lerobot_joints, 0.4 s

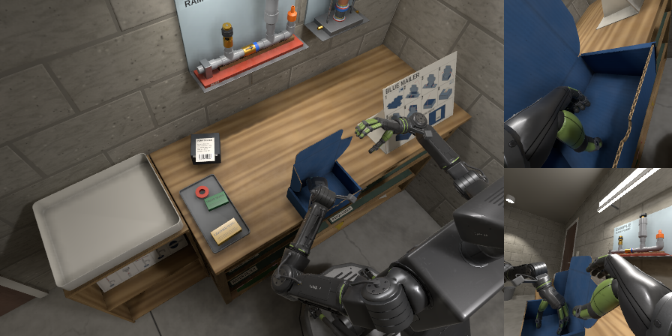R joints 22 38 -9 85 131 -70 -50, 469 -185 993, -5 90 -44, 50 41 77, 74, tips 15 2 125, 21 91 126, 4 91 125, -13 92 121, -28 93 108. L joints 37 24 -57 105 30 -69 24, 453 11 797, 1 -1 -100, -79 61 -1, 66, tips 14 -4 124, 21 -84 125, 4 -84 125, -12 -85 122, -27 -88 109. Torso joints 407. Base. Camera 98 551 1990, 43 -28 -86, -53 -85 0
{"right_j1.pos": 22.3, "right_j2.pos": 37.9, "right_j3.pos": -8.8, "right_j4.pos": 85.4, "right_j5.pos": 131.2, "right_j6.pos": -69.8, "right_j7.pos": -50.0, "right_grip.pos": 77, "right_thumb_x.pos": 15.1, "right_thumb_y.pos": 2.1, "right_thumb_z.pos": 124.7, "right_index_x.pos": 21.0, "right_index_y.pos": 91.0, "right_index_z.pos": 125.6, "right_middle_x.pos": 3.7, "right_middle_y.pos": 91.0, "right_middle_z.pos": 125.3, "right_ring_x.pos": -12.7, "right_ring_y.pos": 91.7, "right_ring_z.pos": 121.4, "right_little_x.pos": -27.8, "right_little_y.pos": 93.0, "right_little_z.pos": 107.9, "left_j1.pos": 36.7, "left_j2.pos": 24.0, "left_j3.pos": -57.0, "left_j4.pos": 104.7, "left_j5.pos": 30.0, "left_j6.pos": -68.9, "left_j7.pos": 23.8, "left_grip.pos": 68, "left_thumb_x.pos": 13.8, "left_thumb_y.pos": -3.6, "left_thumb_z.pos": 124.0, "left_index_x.pos": 20.6, "left_index_y.pos": -84.4, "left_index_z.pos": 125.3, "left_middle_x.pos": 4.0, "left_middle_y.pos": -83.8, "left_middle_z.pos": 124.8, "left_ring_x.pos": -12.5, "left_ring_y.pos": -84.9, "left_ring_z.pos": 122.0, "left_little_x.pos": -27.0, "left_little_y.pos": -87.9, "left_little_z.pos": 109.4, "t1.pos": 407.4, "forward.pos": 0.0, "left.pos": 0.0, "turn_left.pos": 0.0}

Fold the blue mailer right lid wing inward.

{"right_j1.pos": 36.7, "right_j2.pos": 27.2, "right_j3.pos": -15.8, "right_j4.pos": 70.5, "right_j5.pos": 129.2, "right_j6.pos": -71.5, "right_j7.pos": -47.2, "right_grip.pos": 87, "right_thumb_x.pos": 15.1, "right_thumb_y.pos": -2.9, "right_thumb_z.pos": 124.7, "right_index_x.pos": 21.0, "right_index_y.pos": 96.0, "right_index_z.pos": 125.6, "right_middle_x.pos": 3.7, "right_middle_y.pos": 96.0, "right_middle_z.pos": 125.3, "right_ring_x.pos": -12.7, "right_ring_y.pos": 96.7, "right_ring_z.pos": 121.4, "right_little_x.pos": -27.8, "right_little_y.pos": 97.0, "right_little_z.pos": 105.9, "left_j1.pos": 35.0, "left_j2.pos": 24.3, "left_j3.pos": -57.8, "left_j4.pos": 102.9, "left_j5.pos": 28.8, "left_j6.pos": -66.6, "left_j7.pos": 23.4, "left_grip.pos": 53, "left_thumb_x.pos": 14.8, "left_thumb_y.pos": -15.4, "left_thumb_z.pos": 123.7, "left_index_x.pos": 20.6, "left_index_y.pos": -80.4, "left_index_z.pos": 125.3, "left_middle_x.pos": 4.0, "left_middle_y.pos": -82.7, "left_middle_z.pos": 124.9, "left_ring_x.pos": -13.2, "left_ring_y.pos": -86.8, "left_ring_z.pos": 121.5, "left_little_x.pos": -27.2, "left_little_y.pos": -88.2, "left_little_z.pos": 109.3, "t1.pos": 406.7, "forward.pos": 0.0, "left.pos": 0.1, "turn_left.pos": 0.0}
